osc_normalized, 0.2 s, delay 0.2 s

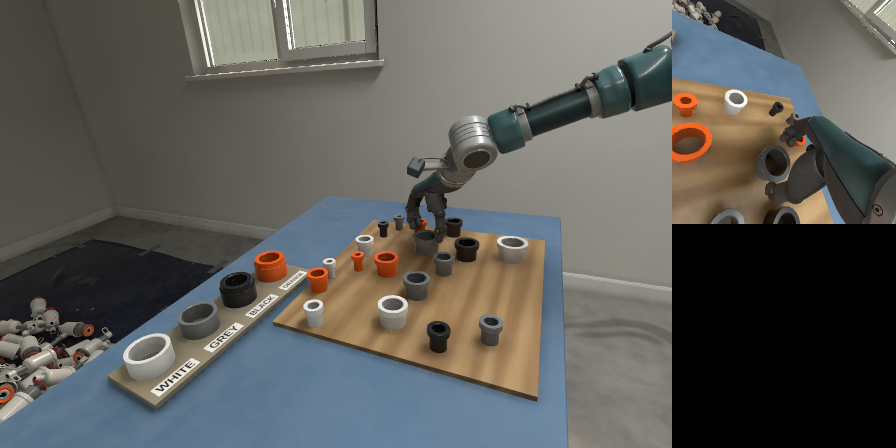R 376 -628 60, 0 0 -100, 59 -81 0, 65, tips 15 7 124, 24 87 125, 6 87 125, -10 40 66, -21 39 59. Base. Camera 376 124 406, 23 -89 -40, -97 -22 -9

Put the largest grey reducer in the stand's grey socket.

[0.001, -0.001, -0.013, 0.000, 0.000, 0.000, 0.25, 0.000, 0.045, 0.000, 0.000, -0.046, 0.000, 0.000, -0.051, 0.000, 0.000, 0.000, 0.000, 0.000, 0.000, 0.000, 0.000, 0.000, 0.000]
